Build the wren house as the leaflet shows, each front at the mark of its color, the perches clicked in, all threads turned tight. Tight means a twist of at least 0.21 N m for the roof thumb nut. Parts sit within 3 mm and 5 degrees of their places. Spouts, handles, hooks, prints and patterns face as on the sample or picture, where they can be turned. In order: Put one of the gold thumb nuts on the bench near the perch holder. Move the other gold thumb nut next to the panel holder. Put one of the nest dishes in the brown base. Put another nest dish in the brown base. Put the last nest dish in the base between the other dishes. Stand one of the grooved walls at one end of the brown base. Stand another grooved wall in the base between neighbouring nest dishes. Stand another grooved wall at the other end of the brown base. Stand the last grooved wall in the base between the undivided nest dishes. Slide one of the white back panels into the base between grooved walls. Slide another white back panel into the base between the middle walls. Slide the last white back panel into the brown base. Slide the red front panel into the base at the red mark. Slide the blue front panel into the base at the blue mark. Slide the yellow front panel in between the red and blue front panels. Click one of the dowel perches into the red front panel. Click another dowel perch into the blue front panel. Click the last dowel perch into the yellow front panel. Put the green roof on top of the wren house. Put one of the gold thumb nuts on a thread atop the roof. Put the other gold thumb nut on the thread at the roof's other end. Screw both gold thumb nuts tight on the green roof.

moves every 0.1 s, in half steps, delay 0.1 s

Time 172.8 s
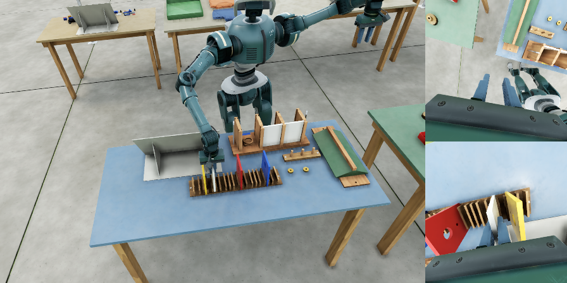C544 R484765474501600500401501490008e457682539 L674671588500600499401500485029e670651656

R507392501
R516400503502498501500
R530412505500492500500
R549430508500482500500
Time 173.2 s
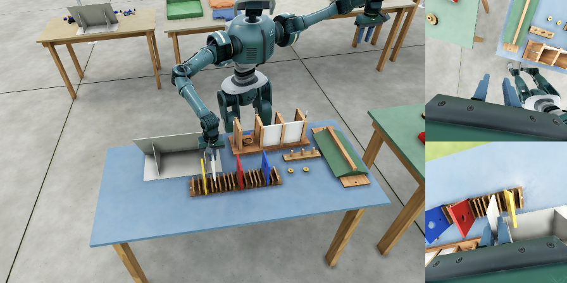C544 R487742474501600499401501488008e454675541 L674671588500600499401500485029e670651656

R566448513501466498500
R580460515501454498500
R593476518502450501500e540478482
R598484525500450500500
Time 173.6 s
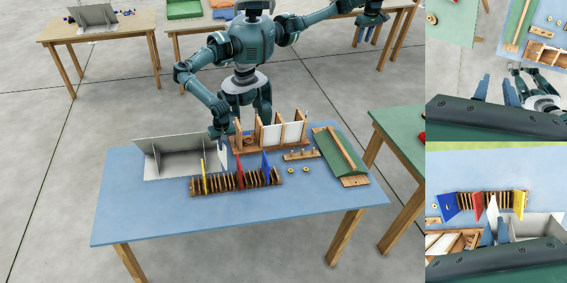C544 R502731477501600500408501461008e460671538 L674671588500600499401500485029e670651656

R593488537500450500500
R582492549500448500500
R571494562500448500500
R557494574501450498500
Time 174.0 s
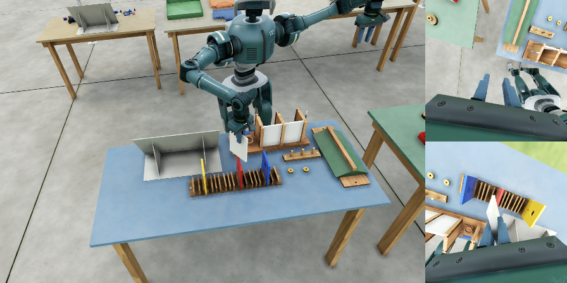C544 R522729486500600500430500429008e466669535 L674671588500600499401500485029e670651656

R545496588501450498500
R537498597501450498500
R532498600501450498500
R529500603500450500500e496490505
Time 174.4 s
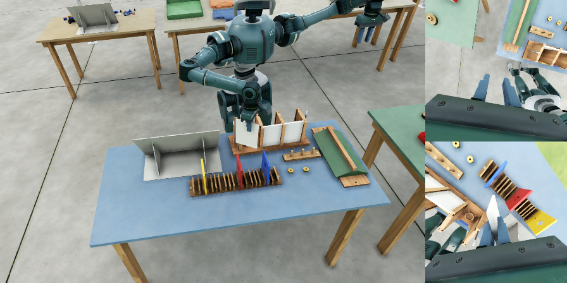C544 R532728506501600500462500408008e463668537 L674671588500600499401500485029e670651656

R528500607502450501500
R528500604502452501500
R526500592503456500500
R519502570503466500500
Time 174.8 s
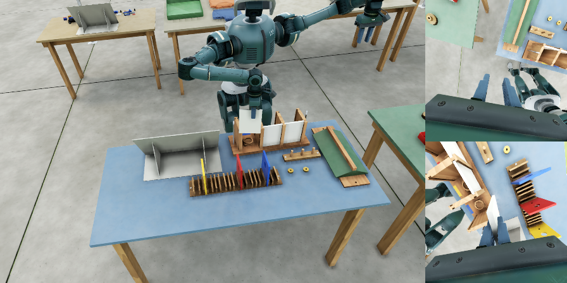C544 R538728529500600499498499400008e464667536 L674671589500600499401500485029e670651656

R513506546501478498500
R507506525500490500500
R503506508500496500500
hold
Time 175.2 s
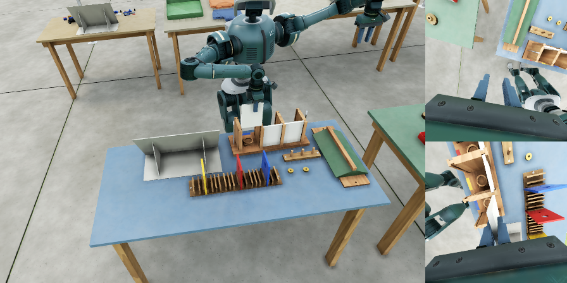C544 R540729538500600500513500401008e466667536 L674671588500600499401500485029e670651656

hold
R498500499
hold
R500500500
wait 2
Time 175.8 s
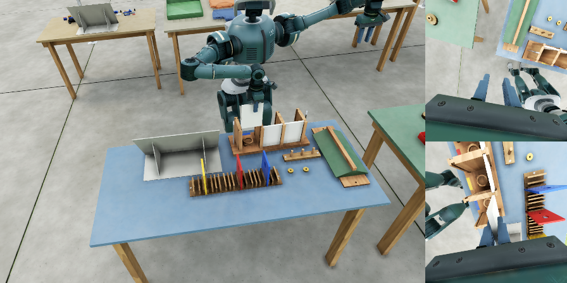C544 R540730537501600500513500401008e466667536 L674671588500600499401500485029e670651656

R500500500
R498504499
R498506499
R498506499
R498506499
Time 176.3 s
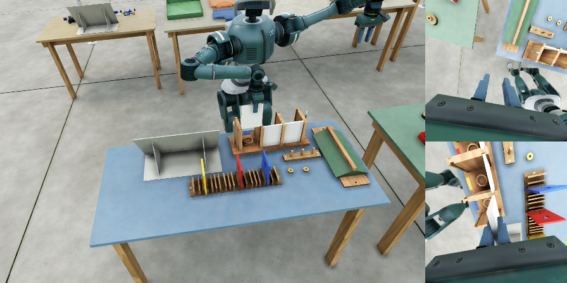C544 R540731537501600500513500401008e466667536 L674671588500600499401500485029e670651656

R498508499502502501500
R500510500
R500510500
R500510500
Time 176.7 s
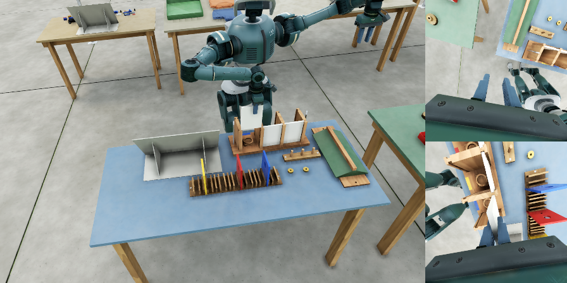C544 R540733537500600501513501401008e466668535 L674671588500600499401500485029e670651656

R500510500
R500510500
R500510500
R500508503
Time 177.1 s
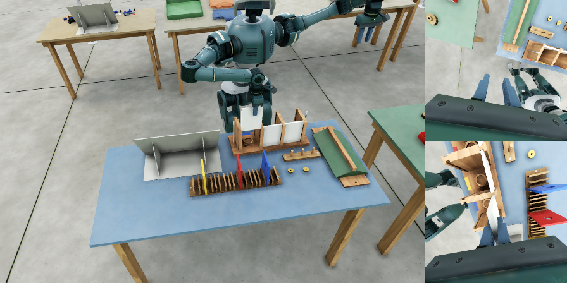C544 R540735537500600501513501401008e466669535 L674671588500600499401500485029e670651656

hold
R500500500
hold
hold
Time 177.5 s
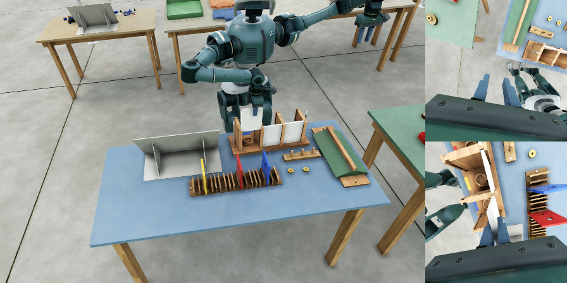C544 R540736537500600501513500401008e466670535 L674671588500600499401500485029e670651656

R500516500e501502498
R500536500e505508497
R500558500e508520494
R500576500e512530492
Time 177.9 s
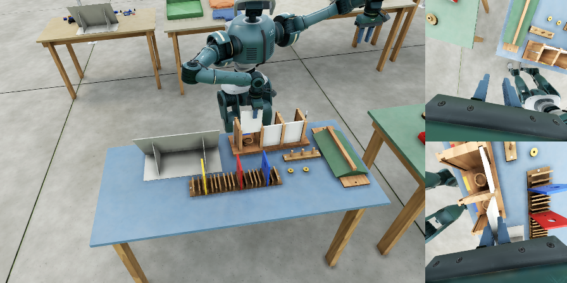C544 R540743537500600501513501401008e467672534 L674671588500600499401500485029e670651656

R500584500e514532491
R500582500
R500578500
R498570499
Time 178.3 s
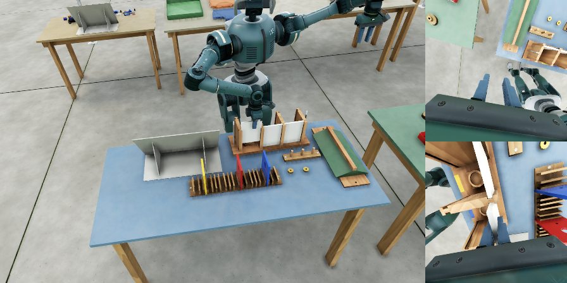C544 R540761537500600500512500401008e471680532 L674671588500600499401500485029e670651656

R500550500
R499530502
R500516500
R500508500
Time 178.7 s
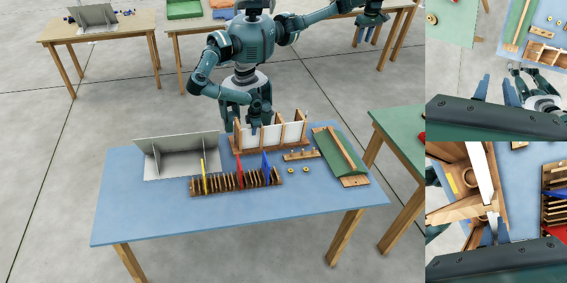C544 R540770537500600500512500401008e472684532 L674671588500600499401500485029e670651656

hold
hold
R500500500
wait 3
R500500500500500500514
hold
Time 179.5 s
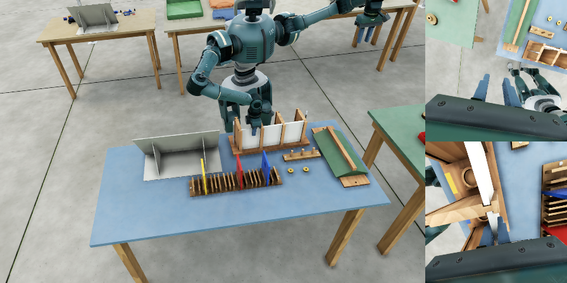C544 R540770537500600500512500401010e472684532 L674671588500600499401500485029e670651656

hold
hold
R500494500
R500476500
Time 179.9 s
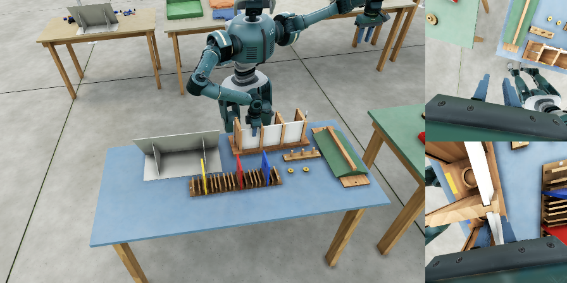C544 R540769537500600500512500401022e472684532 L674671588500600499401500485029e670651656

R500452497
R500422497
R495416490500492500504
R487440475500476500500
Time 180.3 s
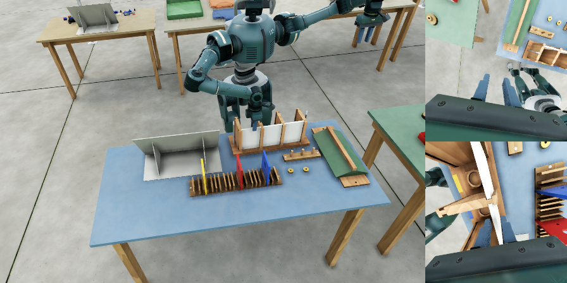C544 R540755536500600500515500401025e468677533 L674671588500600499401500485029e670651656

R480470459500462500500
R475494446500454500500
R473506439500450500500
R473510439500448500500e486498507
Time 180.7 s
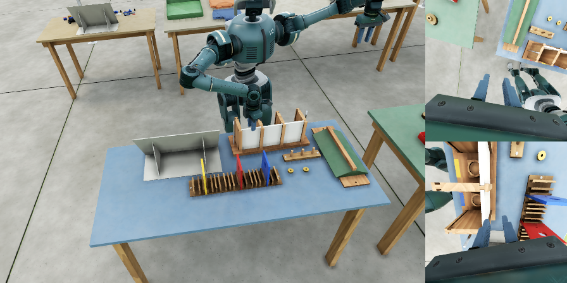C544 R534751525501600500546500411026e463676536 L674671588500600499401500485029e670651656

R473510439500446500500e495498503
R472510438499446502500
R472512438500448500500
R473510439500448500500
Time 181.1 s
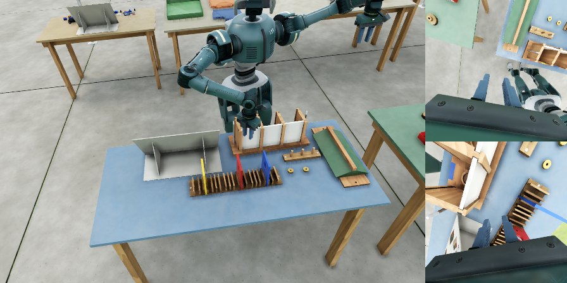C544 R528754512500600500577500436026e462677536 L674671588500600499401500485029e670650656

R472510438500446500500
R473510439500446500500
R472510438498446499500
R473508439497446500500
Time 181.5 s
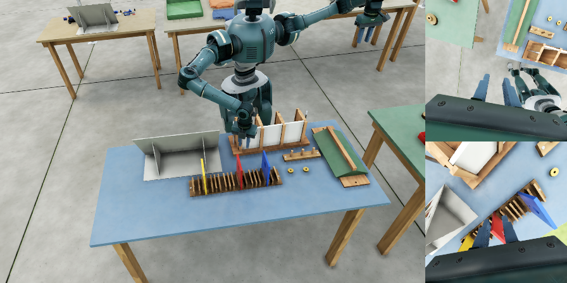C544 R522756498501600500596499471026e462678536 L674671588500600499401500485029e670651656

R474512442499448502500
R477522445500450500500
R479536455500458500500
R488554474500476500500
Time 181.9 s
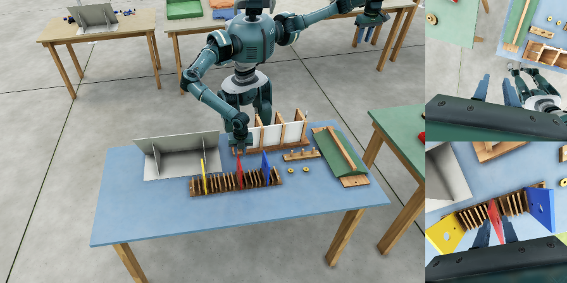C544 R517761486501600500600499507026e465682535 L674671588500600499401500485029e670651656

R495564488e518524495
R498552496e514518496
R500532500e511510496
R502516501
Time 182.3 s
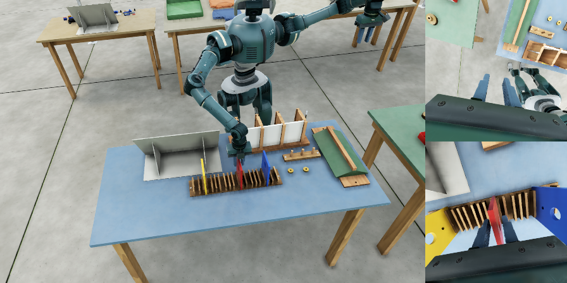C544 R516771485501600501599499511026e469686533 L674671588500600499401500485029e670650656

R500508500
hold
hold
hold
R500498500500500500474
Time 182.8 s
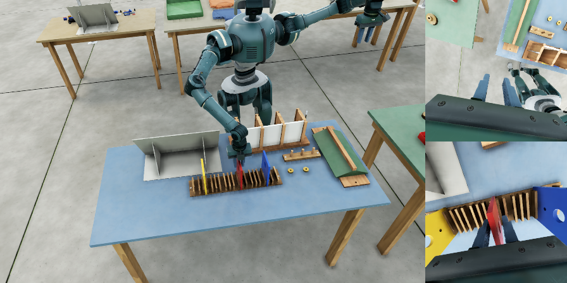C544 R516773484501600500599499511026e469686533 L674671588500600499401500485029e670650657

hold
hold
hold
hold
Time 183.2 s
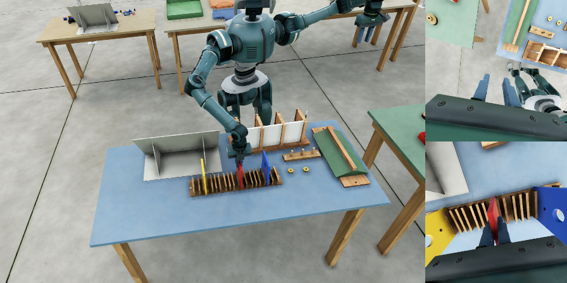C544 R516772484501600500599499511009e469686533 L674671588500600499401500485029e670650657

hold
R500494500
R500476500
R503452503
R508424507
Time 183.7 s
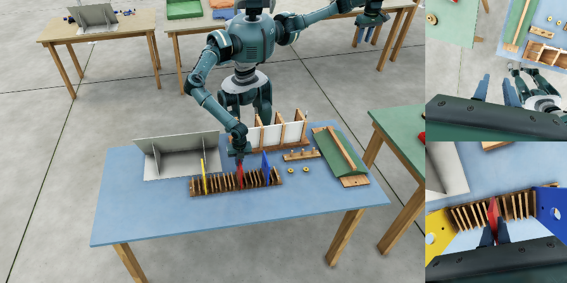C544 R517767485501600500599499511009e468684534 L674671588500600499401500485029e670650656

R517408515500504500500
R530408526498514499500
R541422541500524500500
R556434555500534500500
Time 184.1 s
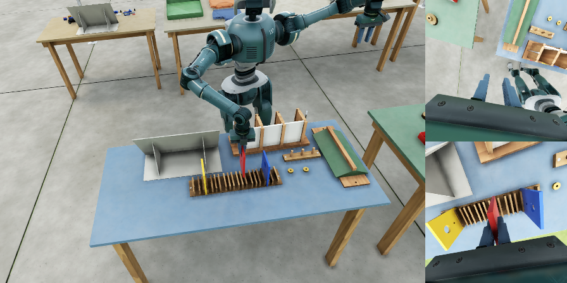C544 R523748491501600499600499501009e465676535 L674671588500600499401500485029e670650656

R569444564501542498500e518470495
R575452572503544500500e529470491
R577456573502544501500e536474489
R578456574500544500500e542472489
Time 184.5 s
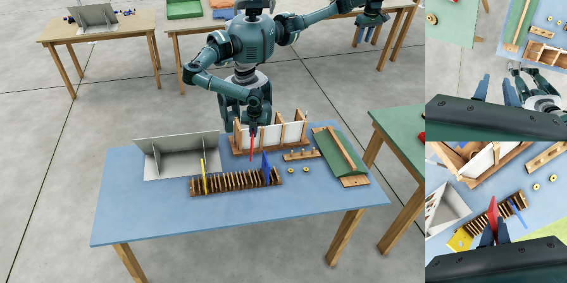C544 R539737506500600500595500469009e470670533 L674671588500600499401500485029e670651656

R575458572501542498500e546472490
R566462564501538498500
R556470552500532500500
R538480536500522500500
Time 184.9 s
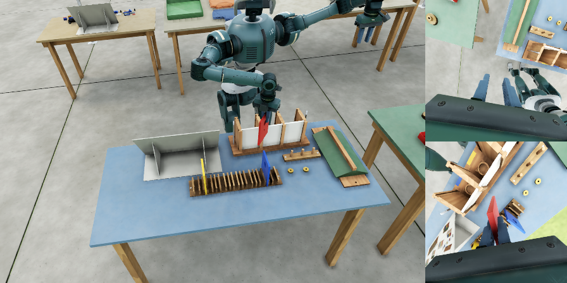C544 R553729520500600500583500444009e480664531 L674671588500600499401500485029e670651656

R524486521501514498500
R512494511
R505498504500502500500
hold
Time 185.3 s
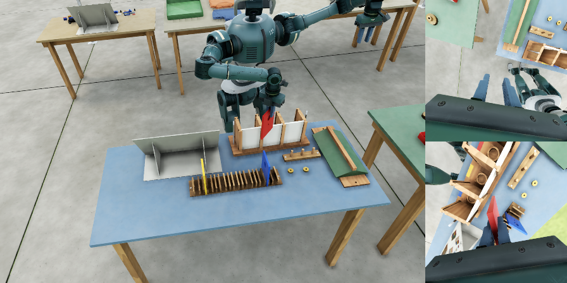C544 R557727523501600501579500438009e483663531 L674671588500600499401500485029e670651656

hold
hold
B494502500
B484506500
B477508500
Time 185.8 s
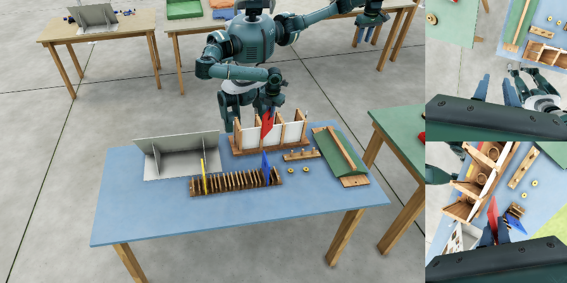C544 R557727524501600501579500438009e482663534 L674672589500600500401500485029e670651659

B481506500
hold
hold
hold
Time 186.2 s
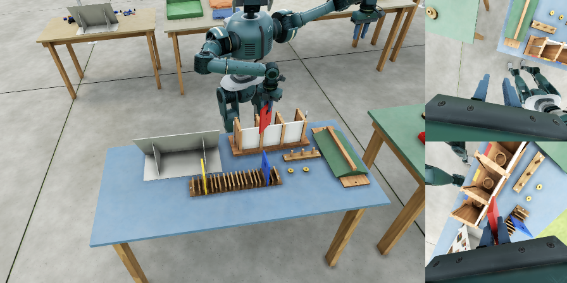C544 R555726532501600500579499439009e481663540 L673671598500600499401500485029e669651665

hold
hold
hold
hold
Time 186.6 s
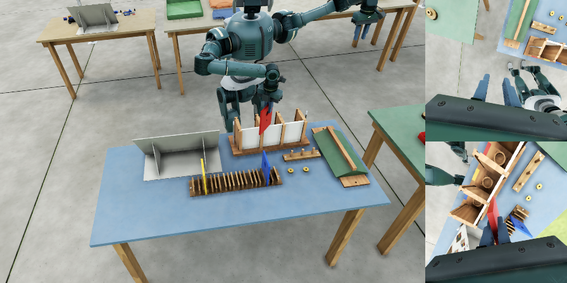C544 R555727531501600500579500438009e482663539 L673671597500600499401500485029e669651664

hold
hold
R514500515500508500500
R530500529500518500500
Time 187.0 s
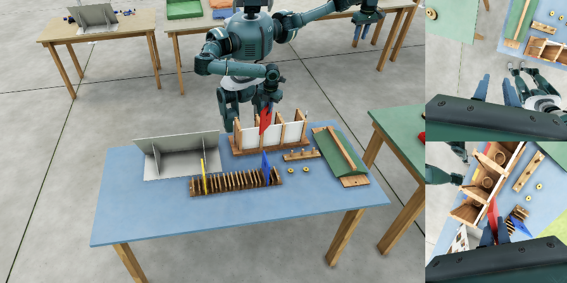C544 R556727531501600500578500438009e483663539 L673671597500600499401500485029e669651664

R554502550500528500500
R574502570500540500500
R583502578500546500500
R586502581500548500500e594482508
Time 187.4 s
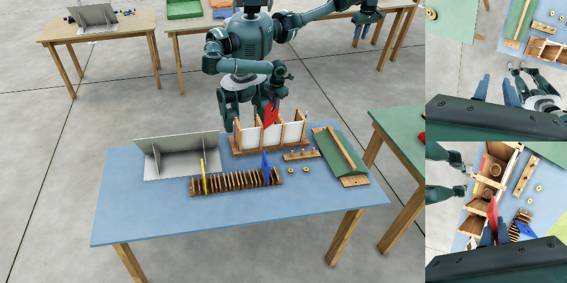C544 R569727544500600500561500421009e498662539 L673671597500600499401500485029e669651664

R586502581500548500500e597480516
R582502580498546499500
R574502573500542497500
R562500560501536498500
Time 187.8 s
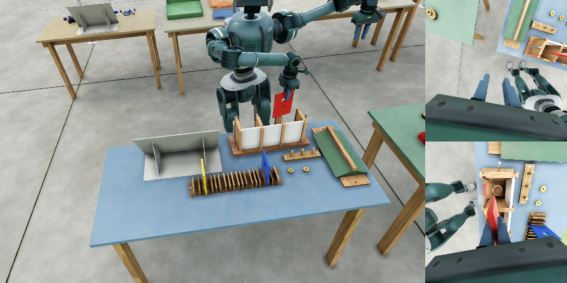C544 R587728562500600500530500405009e518659543 L673672597500600499401500485029e669651664

R544504541501526498500
R524508521500514500500
R511508509500506500500
hold
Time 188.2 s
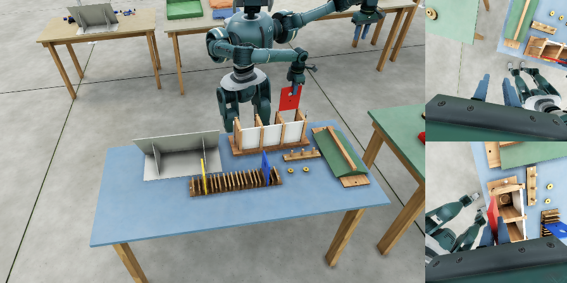C544 R596729570501600500513500401009e526659546 L673671597500600499401500485029e669651664

R500502500
hold
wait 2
R498502499
R498506499
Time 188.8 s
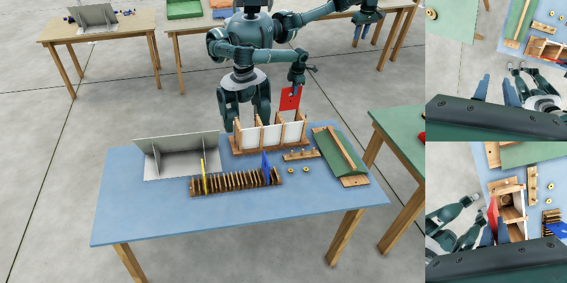C544 R596730570501600500513500401009e526659546 L673671597500600499401500485029e669651664

R498508499
R498510499
R498510499
R500510500
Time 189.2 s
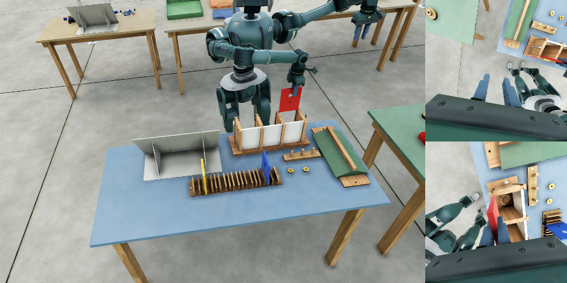C544 R595732569501600500513500401009e526660546 L673671597500600499401500485029e669651664

R500510500
R500512500
R500510500
R500510500
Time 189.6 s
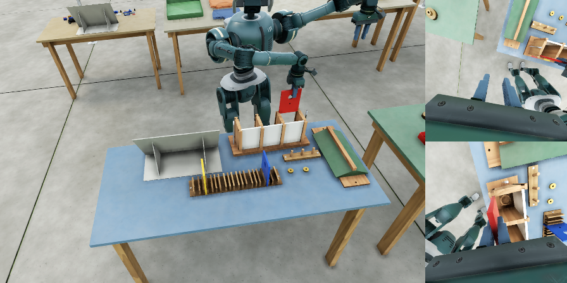C544 R595734569501600500513500401009e526662546 L673671597500600499401500485029e669651664

R500508500
hold
hold
hold
